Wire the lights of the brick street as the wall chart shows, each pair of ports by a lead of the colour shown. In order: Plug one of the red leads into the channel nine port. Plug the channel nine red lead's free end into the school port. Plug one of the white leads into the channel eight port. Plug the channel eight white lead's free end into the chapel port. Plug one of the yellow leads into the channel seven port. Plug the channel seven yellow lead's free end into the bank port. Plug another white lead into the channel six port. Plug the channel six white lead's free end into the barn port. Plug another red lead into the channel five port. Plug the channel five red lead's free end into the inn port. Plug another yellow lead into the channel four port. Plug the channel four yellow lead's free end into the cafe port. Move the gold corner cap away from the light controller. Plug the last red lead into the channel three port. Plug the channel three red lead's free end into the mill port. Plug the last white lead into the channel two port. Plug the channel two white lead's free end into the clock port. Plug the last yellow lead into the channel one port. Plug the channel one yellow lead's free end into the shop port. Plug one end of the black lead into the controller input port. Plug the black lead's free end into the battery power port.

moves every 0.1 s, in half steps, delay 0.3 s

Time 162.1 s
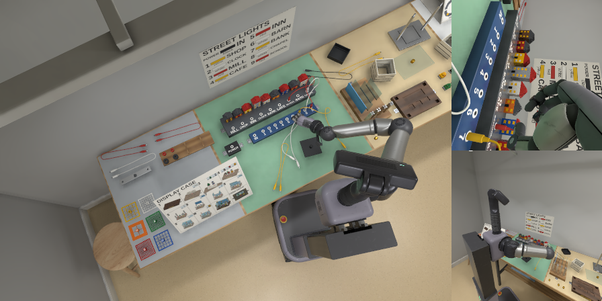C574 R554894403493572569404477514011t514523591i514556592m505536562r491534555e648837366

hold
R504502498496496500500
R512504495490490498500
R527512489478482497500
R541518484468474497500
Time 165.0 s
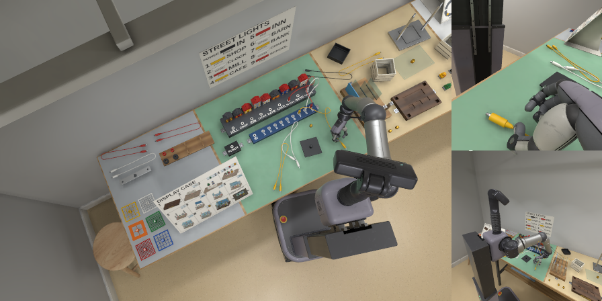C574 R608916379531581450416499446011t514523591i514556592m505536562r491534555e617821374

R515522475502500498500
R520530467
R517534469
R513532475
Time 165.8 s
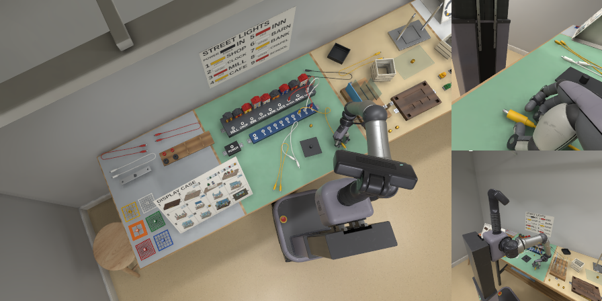C574 R612922373532581450416500446011t514523591i514556592m505536562r491534555e619824375

hold
Rt500504500i500496500
Rt500505500i500495500
hold
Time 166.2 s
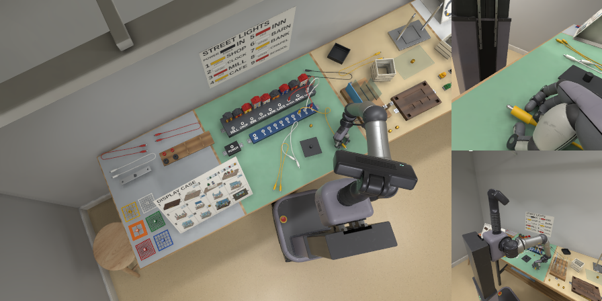C574 R612924373532581451416500446011t514523591i514556592m505536562r491534555e619825375

Ri501495500
Ri501495500
Rt500502500i501495500
Rt500498500i500499500
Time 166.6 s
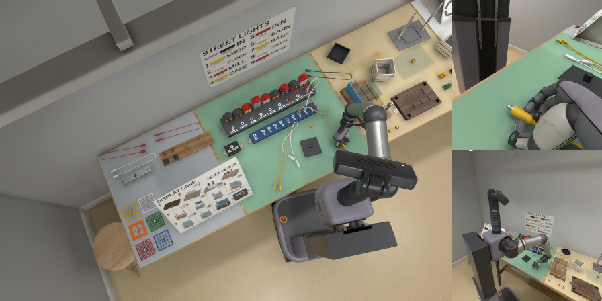C574 R612924373531581451416500446005t515527591i515552592m505536562r491534555e619825375

Rt500506496i501493495m500500499r500500499
Rt502514491i503486490m500500498r500500498
R500504498t502520487i504482486m500500497r500500497
R500502498t503519489i504484489m500500497
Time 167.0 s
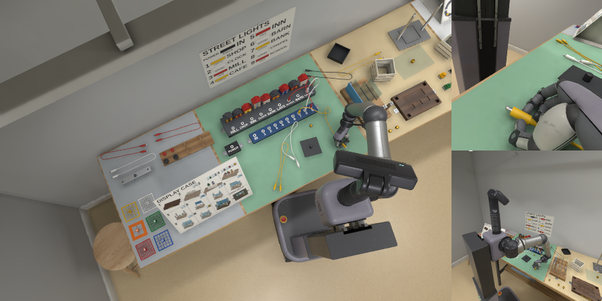C574 R612924372531581451416500446003t515527591i516549592m505536562r491533555e619825374

R502494498t502519489i504483489m500500497r501500498
R502484498r501500498
R500464498m500500497r500500498e492466500
R498450498t502515491i503485491r500500498
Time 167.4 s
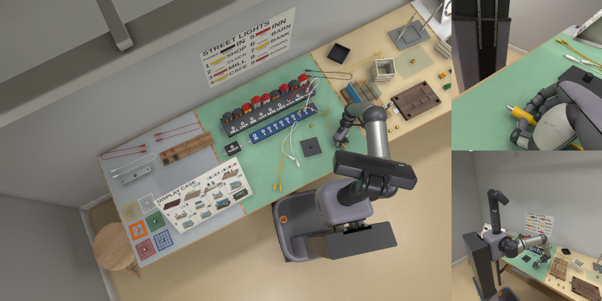C574 R612924372531581451416500446000t515529589i516547590m506536558r491534553e619825375

R496450498t502511494i502489494m500500497r500500498
R498460498t501508496i501492496r500500498
R500474498m500501498r500501498
Rr500501498
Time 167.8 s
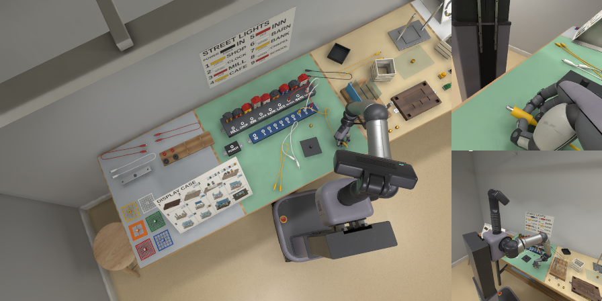C574 R612918372532581451416501446000t515529589i516547591m506536555r492534550e619821374

hold
hold
Rr500501499
hold
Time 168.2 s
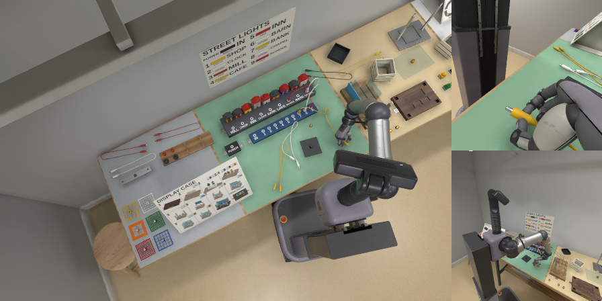C574 R613915372532581451416501446001t515528590i515547591m506537553r492534548e619816374

R494494502502500502500
R486486509506504504500
R471474523514510511500
R454460538523516517500
R437450553531524521500
R423446566539530526500
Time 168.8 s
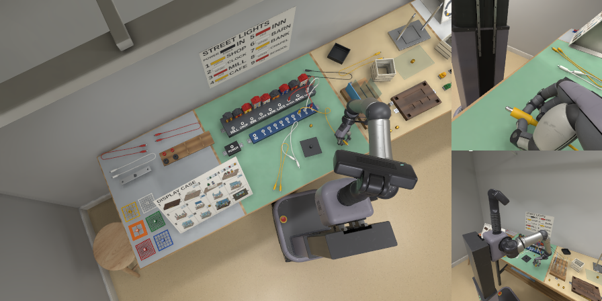C574 R611913373530582452415500447001t514528589i515547591m506537553r492536547e619815374

R414448574543534526500
R410452578545536526500
R408458580547536524500t502511495i502490494r500501500e525462483
R406464580549538522500t503513493i503488492
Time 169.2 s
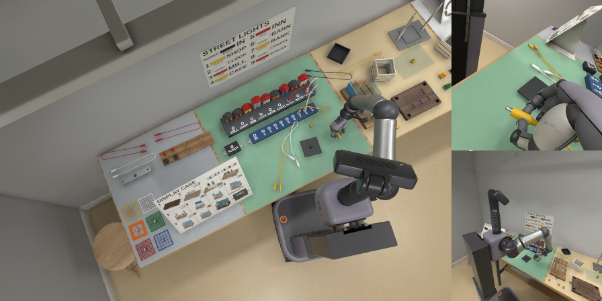C574 R601906383513592464409497459001t514528589i516547591m506537553r492536547e623807372

R406468580549538520500t503515492i503486490
R406472580549540518500t503517491i503484489
R404476578549538516500t503519489i504483488
R400482577551536512500t503520488i504482487
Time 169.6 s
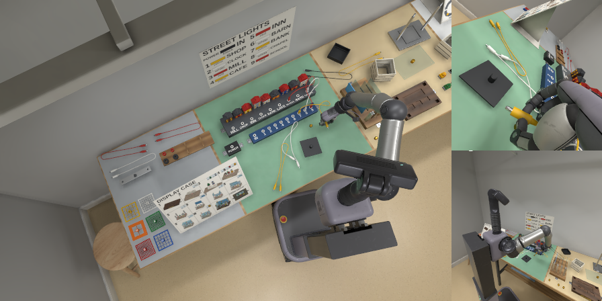C574 R585900397495599489403493478001t515529589i516547591m506537553r492536547e627800369

R395486571554530510500
R389492565554524510500
R381496555556518509500
R378500548558516509500
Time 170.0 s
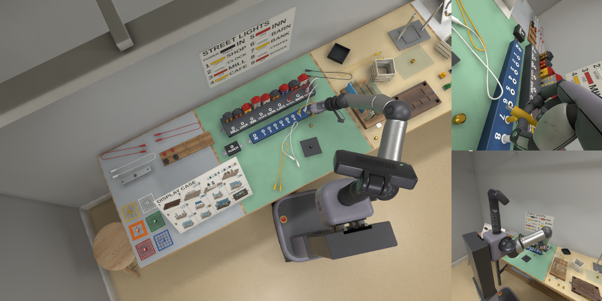C574 R568896411487597519401487495000t515529589i516546591m506537553r492537547e631802369

R374504540560514507500
R370512532560514507500
R371520522558514505500
R375530512556514505500
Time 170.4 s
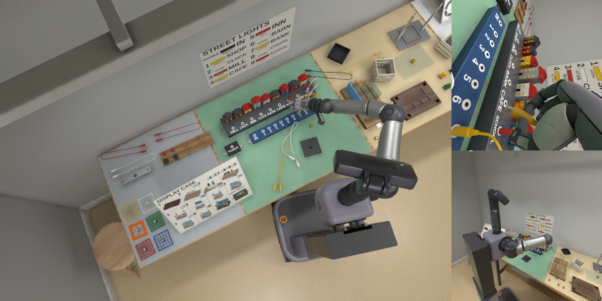C574 R548896420485586549402483500000t515529589i516546591m506537553r492537547e633818372

R392532503548512504500
R418530498536508502500
R448522496524504501500
R472512495
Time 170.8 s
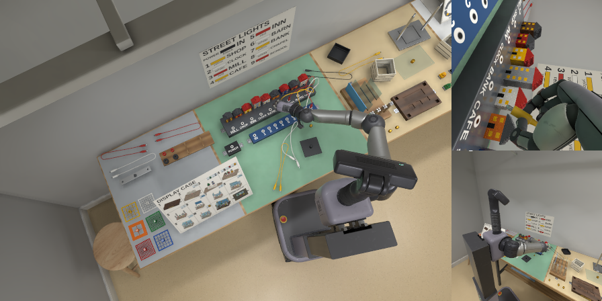C574 R527899425488566574402480501000t515529589i516546591m506537553r492537547e623843372

Rt503517490i504483489
Rt502513493i503487492m500501499r500500499
Rt501509496i502491495
Rt501508496i502492495
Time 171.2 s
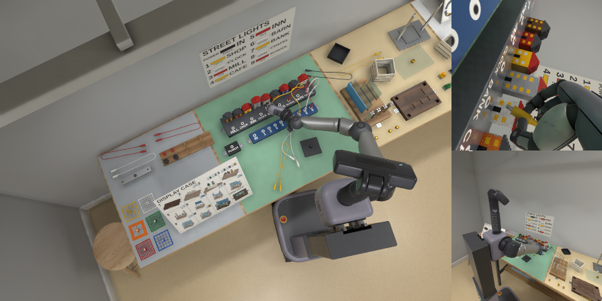C574 R519902426489556582402479502000t515529589i516546591m506537553r492537547e613854368

hold
Ri501491495r500500501
hold
hold
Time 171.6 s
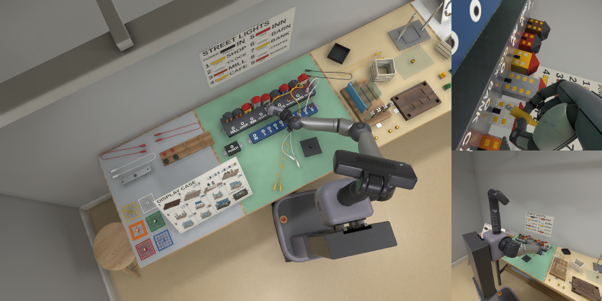C574 R519902425489556582402479501002t516529590i517547591m506538552r492536546e613854368

hold
R500504500504502498500
R502510500506502498500
R502518500510502498500
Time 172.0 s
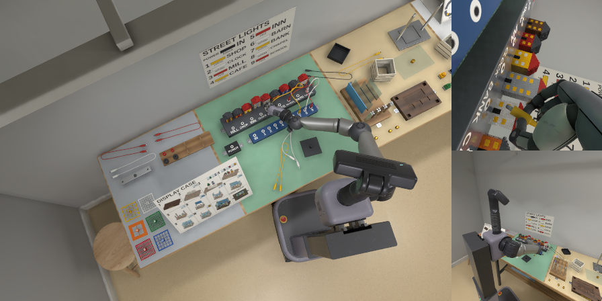C574 R519902425489556582402479501002t516528590i516547591m506538552r492537547e613854368

R502524500510502498500
R502522500508502498500
R500520500
R500516500
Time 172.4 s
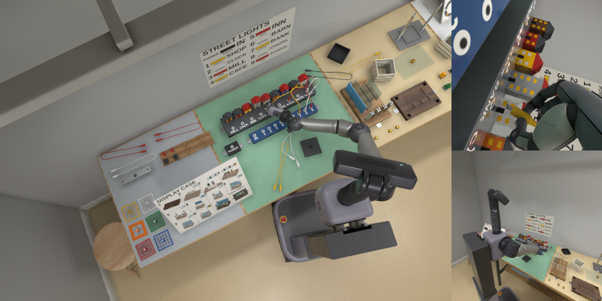C574 R519903426490553584402480501002t516528590i516547591m506538552r492537547e612856367

R498514498502500500500
R500510498
hold
R500504498t501511495i502489493m500499501
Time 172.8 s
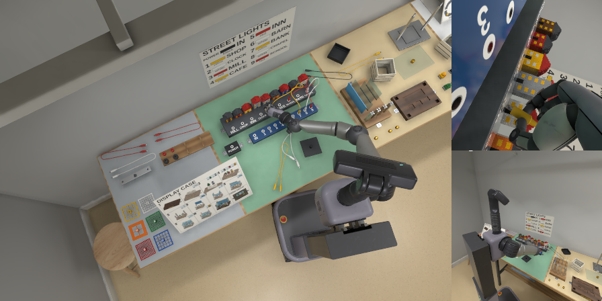C574 R519907426491550586402480502002t516528590i516547591m506538552r492537547e611859365

Rt501513494i503487492
Rt502515493i503485490
Rt502517491i503484488
Rt503518490i504482487
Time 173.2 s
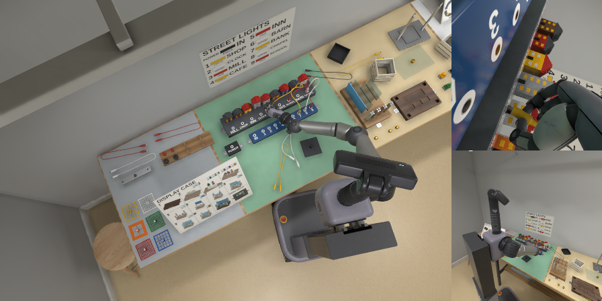C574 R519908426491550586402480501001t515529589i516547591m506538552r492537547e611860365

Rt503519489i505482486
Ri504482486
R500504500500500498500
R498506498
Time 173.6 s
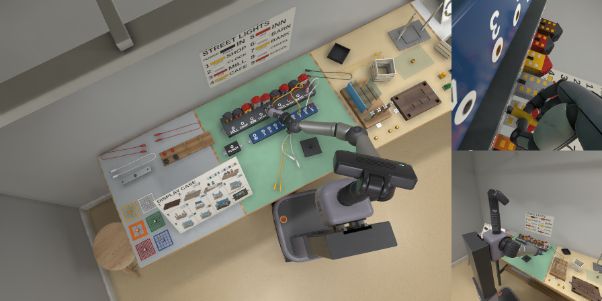C574 R519908426491550586402480501000t515529589i516547591m506537553r492537547e611860365

R496508498
R494510496
R494512494
R494516494
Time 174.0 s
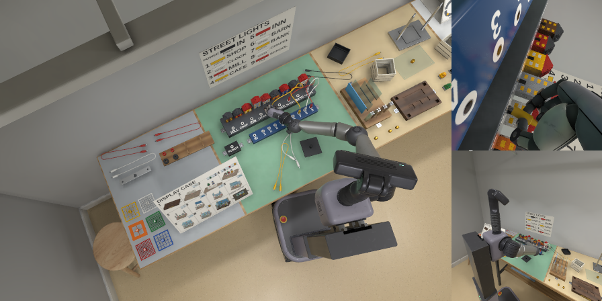C574 R519908426491550586402480501000t515529589i516547591m506537553r492537547e611860365

R496518494
R496520496498498502500
R498522498e499522486
R500522498498500504500e499524486
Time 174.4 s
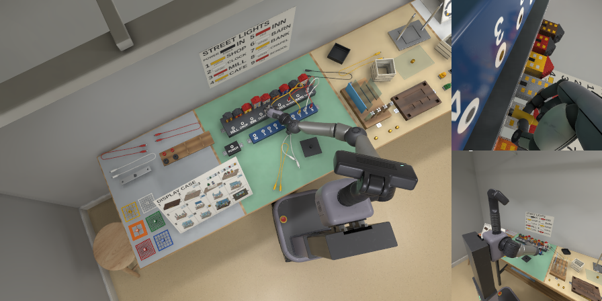C574 R519909426491550586402480502000t513529589i516546591m506537553r492537547e610860365

R502524498
R502518500500500502500
R502520500500500502500
R502520500
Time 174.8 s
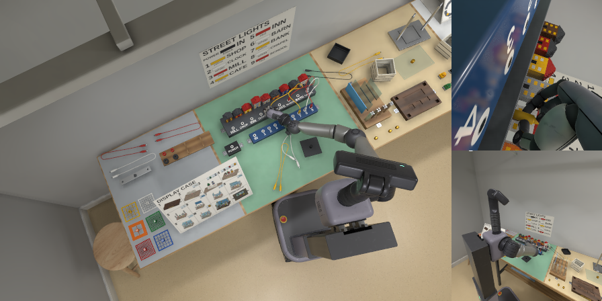C574 R518910425490550586402478501000t512530589i516546590m506537553r492537547e609862363

Rt506519488i504481487
hold
hold
hold
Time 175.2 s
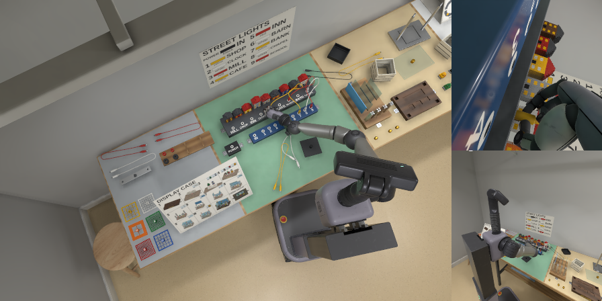C574 R518911425489549586403477501000t511530589i516547590m506537553r492537547e609863362

R500508500
R498500500
R498498500
R498496500
R498494500
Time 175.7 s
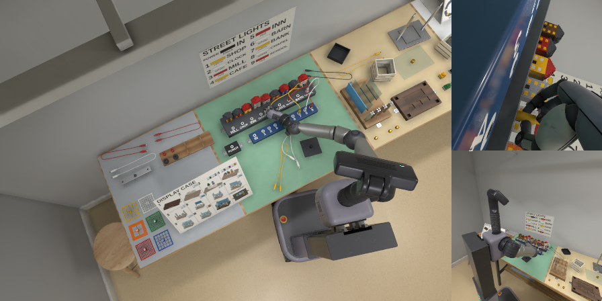C574 R518911425489550586403477501000t510530589i516547591m506537553r492537547e609864362

R498494498
R498494498t506519489i504482488
Rt506515492i503485491m500501499r500500499
Rt505511495i502489494
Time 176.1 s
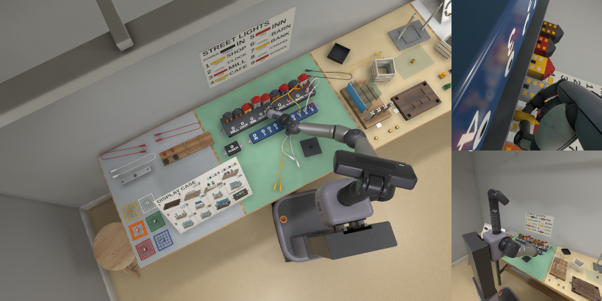C574 R518910425489550586403477501000t511530589i516546591m506537553r492537547e610863363

Rt505513493i503487492
Rt505516491i503485490
Rt505518490i504484489r500500501
Rt503510496i502491495
R500500500t500500501i500500501r500500499
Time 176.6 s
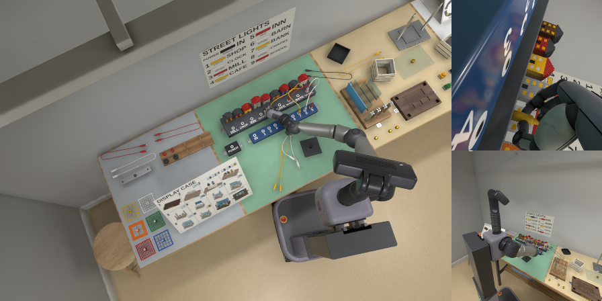C574 R518910425490550586403477501001t512529590i516546591m506538552r492537546e610862363

Rt500498500i500502500r500500499
R500502500t500498500i500503500
R500498498t501497499i500504499
R498492494t501494500i499508500m500499503r500499503
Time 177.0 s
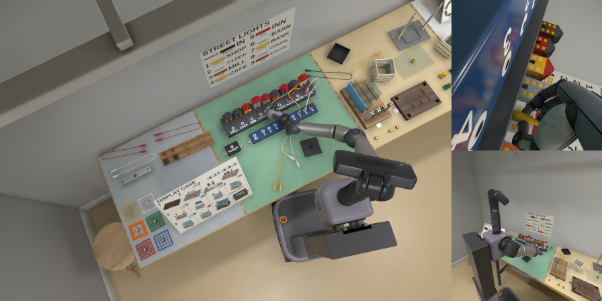C574 R518910425489550586403477501002t512528591i516546592m506538552r492537547e610862363

R499482486496498500500t502495500i499507500m500499505r500498505
R499472476492498502500t502499500r500498506
R498456464486496501500m500500505r500498505
R498440448480496501500m500500505r500499505e535454526
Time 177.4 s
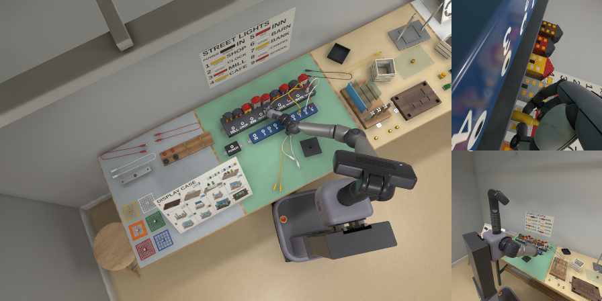C574 R518910425490550586403477501009t512524590i515551592m506538553r492536546e610862363

R499428436474494501500
R499418430470492501500m500499503
R499422436472492499500
R500438450478494499500
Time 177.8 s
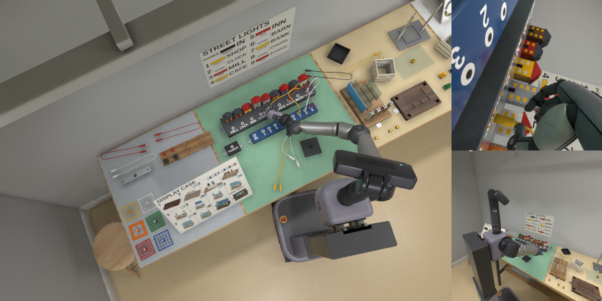C574 R518905421488554583403476501012t514522590i515556592m506537558r492534553e614857367

R500458466486496499500
hold
hold
hold
